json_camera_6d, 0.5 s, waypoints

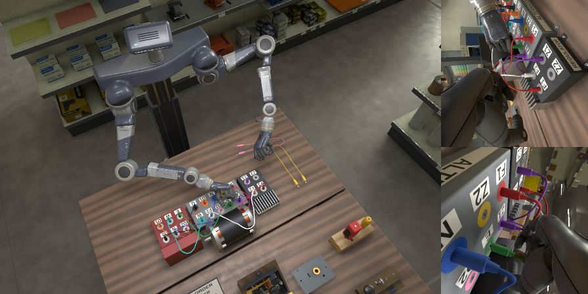R 51 273 1600, 44 90 -1, 88 -42 22, 11, tips 17 28 107, 18 64 108, 6 44 66, -10 42 58, -22 41 53. L 230 56 1641, 45 85 28, 80 -52 29, 14, tips 17 -26 106, 17 -68 107, 6 -43 74, -10 -40 66, -22 -39 60. Base. Camera 1587, -5 -54 -84
{"right": {"position": [0.051, 0.273, 1.600], "rotation": [-0.195, 0.100, 0.976, 0.879, -0.424, 0.219], "gripper": 0.011, "thumb": [0.017, 0.028, 0.107], "index": [0.018, 0.064, 0.108], "middle": [0.006, 0.044, 0.066], "ring": [-0.010, 0.042, 0.058], "little": [-0.022, 0.041, 0.053]}, "left": {"position": [0.230, 0.056, 1.641], "rotation": [-0.387, -0.093, 0.918, 0.803, -0.524, 0.285], "gripper": 0.014, "thumb": [0.017, -0.026, 0.106], "index": [0.017, -0.068, 0.107], "middle": [0.006, -0.043, 0.074], "ring": [-0.010, -0.040, 0.066], "little": [-0.022, -0.039, 0.060]}, "base": [0.000, 0.000, 0.000]}

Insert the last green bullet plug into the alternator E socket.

{"right": {"position": [0.051, 0.273, 1.599], "rotation": [-0.195, 0.100, 0.976, 0.879, -0.424, 0.219], "gripper": 0.003, "thumb": [0.018, 0.035, 0.106], "index": [0.018, 0.059, 0.108], "middle": [0.006, 0.044, 0.075], "ring": [-0.010, 0.040, 0.066], "little": [-0.021, 0.039, 0.059]}, "left": {"position": [0.231, 0.056, 1.641], "rotation": [-0.386, -0.093, 0.918, 0.803, -0.524, 0.285], "gripper": 0.015, "thumb": [0.017, -0.025, 0.106], "index": [0.018, -0.068, 0.107], "middle": [0.006, -0.043, 0.075], "ring": [-0.010, -0.040, 0.066], "little": [-0.021, -0.039, 0.059]}, "base": [0.000, 0.000, 0.000]}
